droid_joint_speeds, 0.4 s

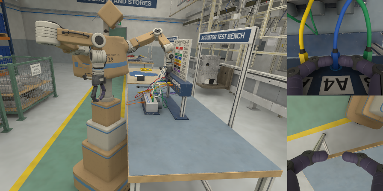R joints 113 61 -110 128 -84 9 48, 299 -361 241, -1 0 -100, -29 96 0, 22, tips 0 -20 130, 0 19 131. L joints -48 136 24 105 -50 19 87, 371 418 218, 0 0 -100, -60 80 0, 7, tips 0 13 130, 0 -11 131. Torso joints 596. Base. Camera 900 -931 550, -47 82 -32, 86 51 5

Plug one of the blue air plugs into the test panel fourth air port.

[0.00, 0.00, 0.00, 0.00, 0.00, 0.00, 0.00, 0.82, 0.000, 0.000, 0.000, 0.000, 0.000, 0.000, 0.00, -0.01, 0.00, 0.00, 0.00, 0.00, 0.00, 0.81, 0.000, 0.032, 0.008, 0.000, -0.039, 0.009, 0.000, 0.000, 0.000, 0.000]
